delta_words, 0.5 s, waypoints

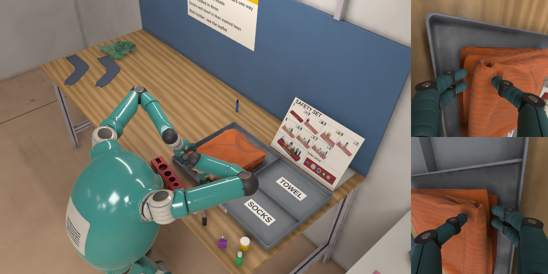R 29 1420 1239, 36 89 30, -69 46 -55, 39, tips 0 -29 146, 12 27 147, -12 27 147. L -87 1415 1390, 37 88 31, 68 -48 55, 39, tips 0 29 146, 12 -28 147, -12 -28 147. Base. Camera 1488, -1 68 74, 100 1 0

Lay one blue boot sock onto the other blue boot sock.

R left 22 up 31 near 17 tipnear 5 tipleft 6 open 9t500496500i500505500m500505500 L left 22 up 30 near 18 tipnear 5 tipleft 6 open 9t500504500i500496500m500496500 B500500500
